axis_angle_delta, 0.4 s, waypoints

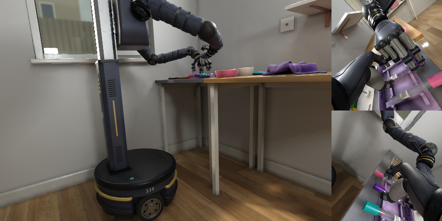R 495 -28 837, -7 32 -95, -21 92 33, 46, tips 15 16 124, 24 77 125, 6 77 125, -10 40 66, -22 39 60. L 578 -9 838, 7 -28 -96, -21 93 -29, 40, tips 15 -19 124, 24 -74 126, 6 -75 125, -10 -40 66, -22 -39 59. Base. Camera -304 -1181 807, 41 89 -17, 90 -43 -6

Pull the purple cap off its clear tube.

right position: 0.0 -0.1 -2.4; gripper: 3.1; thumb: 0.0 0.8 0.0; index: 0.0 -0.9 0.0; middle: 0.0 -0.9 0.0; ring: 0.0 0.0 0.0; little: 0.0 0.0 0.0
left position: 0.0 0.0 -2.3; rotation: -0.52 0.86 -0.05 0.5; gripper: 2.4; thumb: 0.0 -0.8 0.0; index: 0.0 1.0 0.0; middle: 0.0 0.9 0.0; ring: 0.0 0.0 0.0; little: 0.0 0.0 0.0
base: 0.0 0.0 0.0
